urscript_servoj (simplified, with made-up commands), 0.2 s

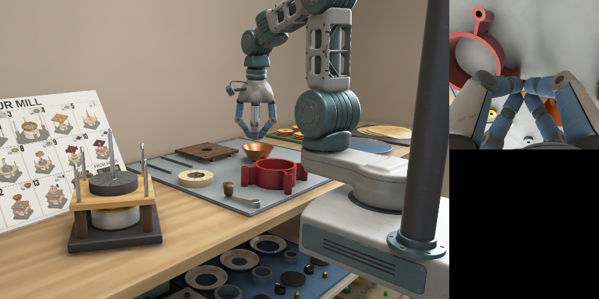R joints 5 9 -4 123 0 61 38, 504 -88 133, 1 0 -100, 61 -79 1, 9, tips 0 -14 157, 13 0 156, 0 13 157, -15 0 157. Torso joints 586. Base. Camera -265 817 397, 68 -69 -26, -71 -70 0
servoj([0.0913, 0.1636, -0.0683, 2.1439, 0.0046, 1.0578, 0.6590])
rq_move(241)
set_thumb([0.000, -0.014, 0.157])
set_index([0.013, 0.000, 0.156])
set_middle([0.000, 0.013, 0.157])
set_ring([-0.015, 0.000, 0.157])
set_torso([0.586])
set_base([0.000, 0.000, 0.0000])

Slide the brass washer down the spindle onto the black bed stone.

servoj([-0.0099, 0.1512, -0.1217, 2.1486, -0.0022, 1.1115, 0.7781])
rq_move(255)
set_thumb([0.000, -0.012, 0.155])
set_index([0.008, 0.000, 0.154])
set_middle([0.000, 0.009, 0.153])
set_ring([-0.009, 0.000, 0.154])
set_base([0.000, 0.000, -0.0003])
